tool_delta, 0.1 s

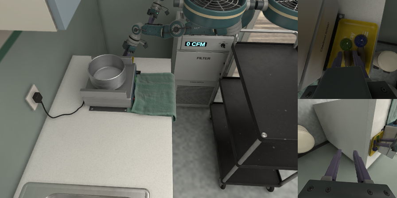R -12 833 1232, -37 74 -56, -25 -66 -71, 33. L -157 863 954, -43 88 -19, -26 8 96, 29. Camera 1796, 0 79 62, 100 0 0

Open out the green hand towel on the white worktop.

L501500498500500500500
